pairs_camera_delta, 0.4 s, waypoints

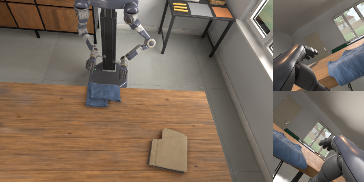R -406 -177 1593, -13 99 -3, 12 -1 -99, 96, tips 15 -12 123, 21 106 124, 4 106 125, -12 106 122, -28 105 102. L -149 -102 1589, -18 98 -4, -16 1 99, 96, tips 15 12 123, 21 -106 124, 4 -106 125, -13 -107 121, -28 -104 103. Base. Camera 2044, 12 -58 -81

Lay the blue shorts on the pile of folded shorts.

R: position x=+29 y=+63 z=+23 rotation rx=-23.7 ry=+2.2 rz=+7.4 thumb thumb_x=+0 thumb_y=+0 thumb_z=+0 index index_x=+0 index_y=+0 index_z=+1 middle middle_x=+0 middle_y=+0 middle_z=+0 ring ring_x=+0 ring_y=+0 ring_z=+0 little little_x=+0 little_y=+0 little_z=+0 | L: position x=-40 y=+6 z=+40 rotation rx=-24.3 ry=+4.3 rz=+9.3 thumb thumb_x=+0 thumb_y=+0 thumb_z=+0 index index_x=+0 index_y=+1 index_z=+0 middle middle_x=+0 middle_y=+0 middle_z=+0 ring ring_x=+0 ring_y=+0 ring_z=+0 little little_x=+0 little_y=-1 little_z=-1 | base forward=+0 left=+0 turn_left=+0.0
